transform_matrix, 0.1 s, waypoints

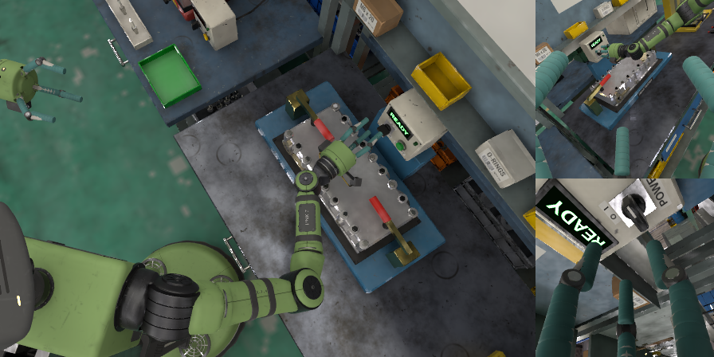R 608 -544 275, 82 -58 1, 5 6 -100, 47. L 419 123 528, -4 -100 -7, -99 3 14, 102. Camera 134 -382 1279, 27 7 -96, 23 -97 -1
right matrix: -0.574 0.052 0.817 0.608 -0.815 0.056 -0.576 -0.544 -0.076 -0.997 0.010 0.275; gripper: 0.047
left matrix: 0.134 -0.990 -0.042 0.419 -0.076 0.032 -0.997 0.123 0.988 0.137 -0.071 0.528; gripper: 0.102

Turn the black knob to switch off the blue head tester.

right matrix: -0.706 -0.002 0.708 0.597 -0.708 -0.002 -0.706 -0.549 0.003 -1.000 0.000 0.245
left matrix: 0.134 -0.990 -0.043 0.419 -0.075 0.033 -0.997 0.123 0.988 0.137 -0.070 0.528
